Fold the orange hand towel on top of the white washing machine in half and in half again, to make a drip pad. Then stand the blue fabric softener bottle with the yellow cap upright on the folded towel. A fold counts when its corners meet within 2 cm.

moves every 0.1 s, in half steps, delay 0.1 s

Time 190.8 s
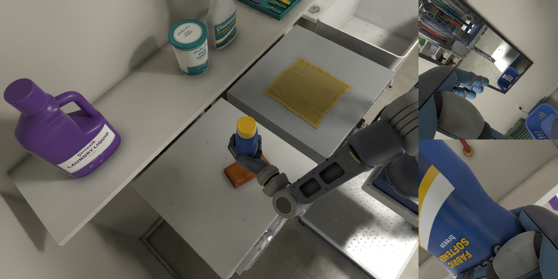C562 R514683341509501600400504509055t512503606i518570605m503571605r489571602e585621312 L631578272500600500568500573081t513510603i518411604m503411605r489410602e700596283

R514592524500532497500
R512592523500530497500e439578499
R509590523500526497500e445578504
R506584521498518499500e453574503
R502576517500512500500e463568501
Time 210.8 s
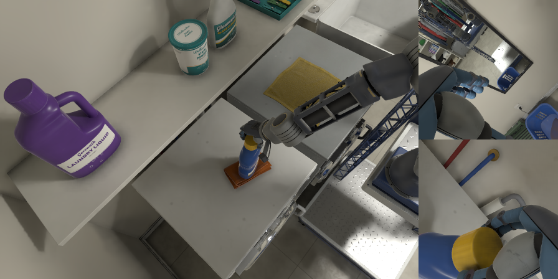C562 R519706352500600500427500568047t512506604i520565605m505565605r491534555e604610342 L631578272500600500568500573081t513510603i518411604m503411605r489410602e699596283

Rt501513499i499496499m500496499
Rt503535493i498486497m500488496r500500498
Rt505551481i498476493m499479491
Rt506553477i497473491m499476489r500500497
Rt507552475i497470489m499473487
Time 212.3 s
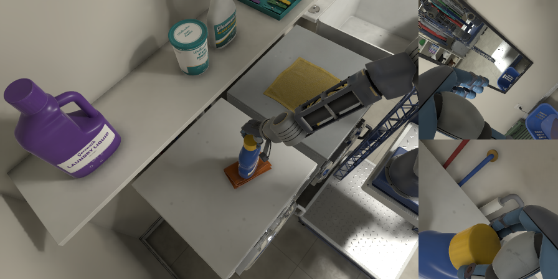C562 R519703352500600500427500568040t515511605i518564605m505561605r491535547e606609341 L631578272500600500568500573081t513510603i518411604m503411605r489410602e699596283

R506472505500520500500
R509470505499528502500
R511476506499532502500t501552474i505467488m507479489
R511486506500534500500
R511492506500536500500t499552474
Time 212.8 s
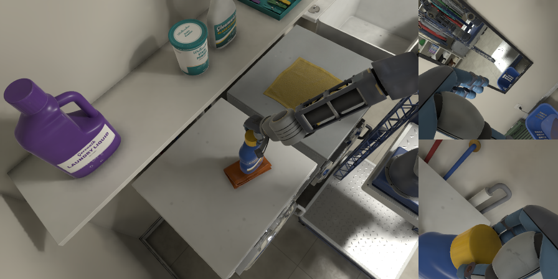C562 R520698353500600499444501583039t514511604i519564605m505560605r491536547e605608339 L631578272500600500568500573081t513510603i518411604m503411605r489410602e699596283

R511490506500536500500t504551475i494470489
R511490506500536500500t513549476m493474487
R511492509500536500500t520547478
R511492509500532500500t524547478i493472489m495473486
R507490504500520500500
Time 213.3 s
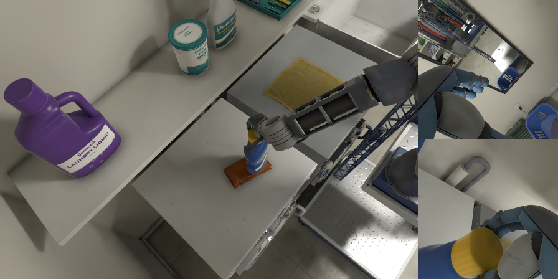C562 R523698354500600500475500597035t499514602i522562606m502561605r491536547e601610337 L631578272500600500568500573081t513510603i518411604m503411605r489410602e699596283

Rt521549476i495469487m501474487
hold
hold
R503492503i492467486m497477488
hold
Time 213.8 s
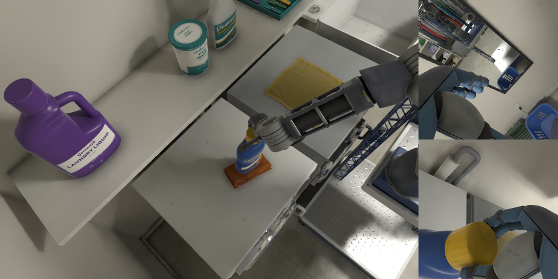C562 R523698354500600500481500598037t513512604i525563606m508559605r491536547e601611337 L631578272500600500568500573081t513510603i518411604m503411605r489410602e699596283

R503492503
R503492503
R503492503
hold
hold
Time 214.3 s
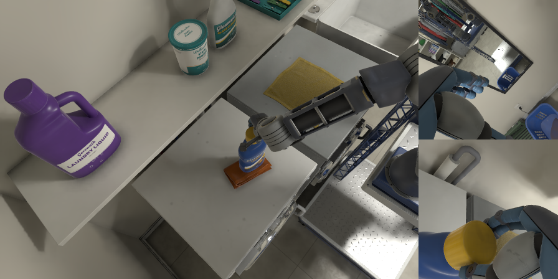C562 R523698355500600500481500598037t514512604i524563606m508559605r491536547e601611337 L631578272500600500568500573081t513510603i518411604m503411605r489410602e699596283

R507496501499506502500
R513500500499510502500
R514502501499512502500
R514502501500512500500
R511504499500508500500
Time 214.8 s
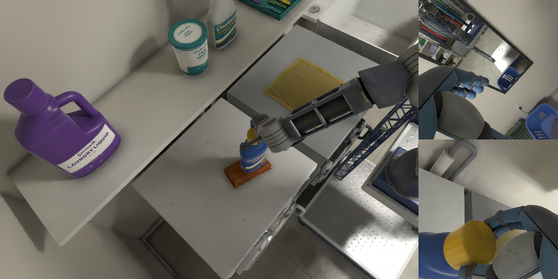C562 R525700355500600499488501599037t515512604i524563606m508559605r491536547e600611337 L631578272500600500568500573081t513510603i518411604m503411605r489410602e699596283

R508504499500504503500
R508502496t508551474m496478489
R507500495
R506498492
R506496492i494465486m501483492
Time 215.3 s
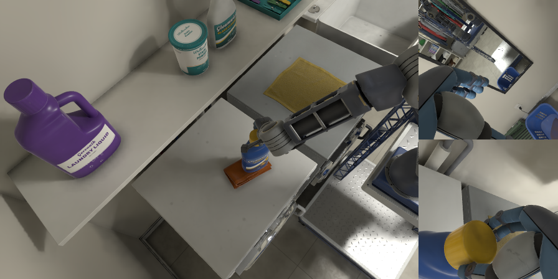C562 R526703354500600500491500600034t518512604i523564606m503553603r491536547e599612336 L631578272500600500568500573081t513510603i518411604m503411605r489410602e699596283

R506494492i493464485m502488495
R508494494
R507494495t498549475
hold
hold
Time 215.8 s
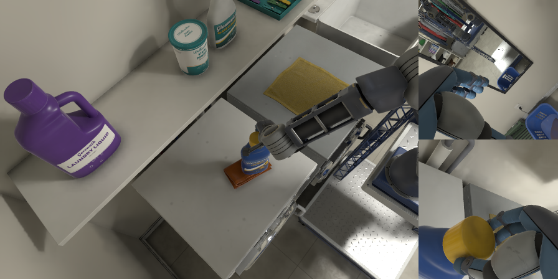C562 R527704352500600500491500600033t523513604i521565606m504552603r491536547e599611336 L631578272500600500568500573081t513510603i518411604m503411605r489410602e699596283

Rt497549475i495464485
R503492503
hold
R502494501e498502509
R502498501t500549475m501487493
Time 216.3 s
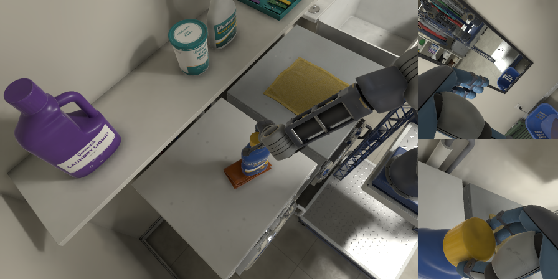C562 R527704352500600500491500600033t518513604i522565606m503553604r491536547e599612336 L631578272500600500568500573081t513510603i518411604m503411605r489410602e699596283

R503500503
R503502500
R503502500
R503504500t501549475
R503492500
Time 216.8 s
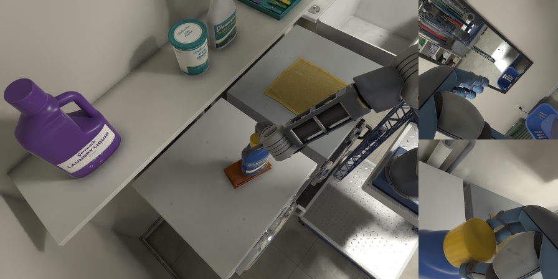C562 R527705352499600500491500600033t515514604i522565606m503554603r491536547e598612337 L631578272500600500568500573081t513510603i518411604m503411605r489410602e699596283

hold
hold
hold
hold
hold
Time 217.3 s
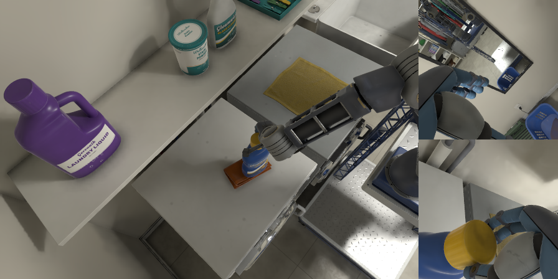C562 R527705352499600500491500600033t509515604i523564606m504555604r491536547e599612337 L631578272500600500568500573081t513510603i518411604m503411605r489410602e699596283

hold
R503496503
R503498503t509547476i494464484m501484493
R503504500498500499500t507538485i494472490m501487495
R503504500t502514498i498490499m501496499
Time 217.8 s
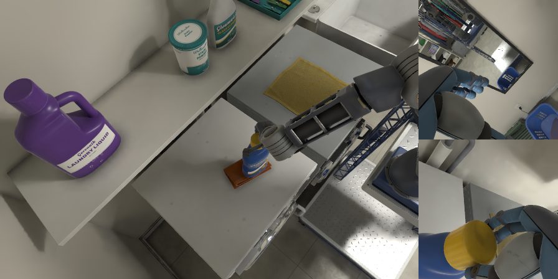C562 R527705352499600500491500600032t509515604i522564606m504555604r491536547e598612337 L631578272500600500568500573081t513510603i518411604m503411605r489410602e699596283

Rt499499500i502501500m500501500
Rt498496499i504504500m499504500
Rt499495499i502506499m499506500
Rt501486499i500515499m500518501r500499504
Rt503478500i498520499m500528502
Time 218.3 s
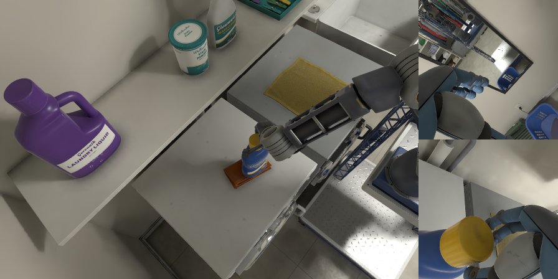C562 R527706352500600499491501600041t509511603i523569605m504559604r491536547e598612337 L631578272500600500568500573081t513510603i518411604m503411605r489410602e699596283

Rt503479499m501527501r500499504
Rt503488499i498510499r500499504
Rr500499504
Rr500499504
Rm501501500
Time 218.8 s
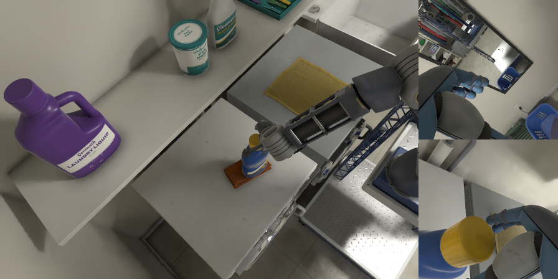C562 R527706352500600499491501600081t513489603i521589604m505589605r491534554e598612337 L631578272500600500568500573081t513510603i518411604m503411605r489410602e699596283

hold
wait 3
R502496501
R502484501
R503468500
R503460500
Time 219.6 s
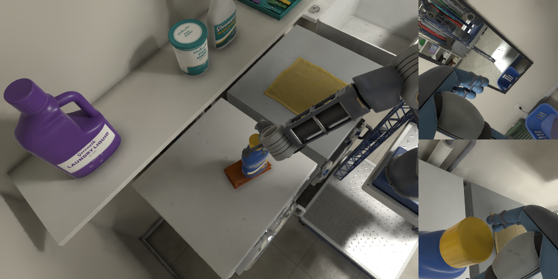C562 R527704352500600499491501600081t513489603i520589604m506589605r491534556e600611337 L631578272500600500568500573081t513510603i518411604m503411605r489410602e699596283

R501458498
R508460491500498500500
R515466479
R524480468500496500500
R529492459500492500500
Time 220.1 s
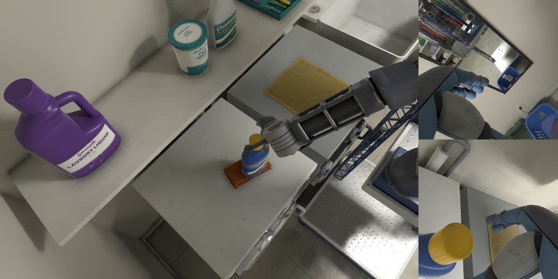C562 R529694348500600499490501599081t513489603i520589604m506589605r491534556e605607334 L631578272500600500568500573081t513510603i518411604m503411605r489410602e699596283

R533498454500492500500
R533500454500492500500
R534500456500492500500
R533498457500492500500
R521498471
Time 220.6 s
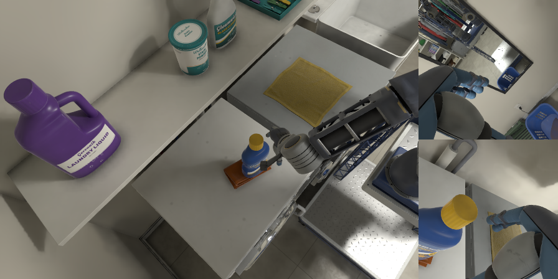C562 R537694336500600500482500598081t513489603i520589604m506589605r491534556e612603328 L631578272500600500568500573081t513510603i518411604m503411605r489410602e699596283

hold
hold
hold
hold
hold
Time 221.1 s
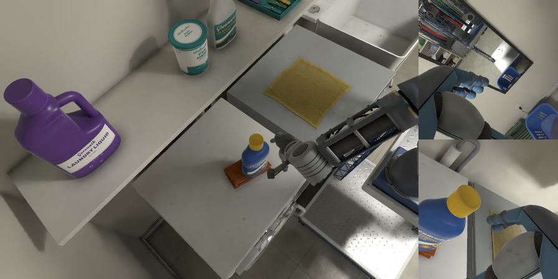C562 R539694333500600500481500598081t513489603i520589604m506589605r491534556e612603328 L632578272500600500568500573081t513510603i518411604m503411605r489410602e699596283

R502498501
hold
hold
hold
hold
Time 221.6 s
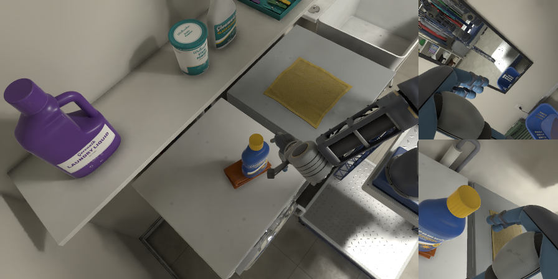C562 R539694333500600500481500598081t513489603i520589604m506589605r491534556e612603328 L632578272500600500568500573081t513510603i518411604m503411605r489410602e699596283

done
